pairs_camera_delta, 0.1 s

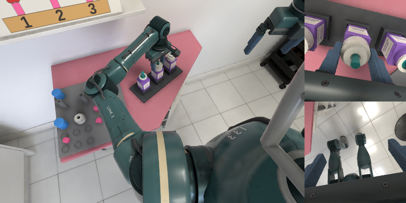R 358 -163 469, -1 44 90, 100 -3 3, 110. L 26 -174 728, 0 44 90, -75 60 -29, 46. Base. Camera 705, 1 -44 -90

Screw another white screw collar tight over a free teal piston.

R: position x=+0 y=+0 z=+0 | L: position x=-1 y=+1 z=+2 rotation rx=-0.2 ry=+10.5 rz=+21.6 grip=-6 | base forward=+0 left=+0 turn_left=+0.0
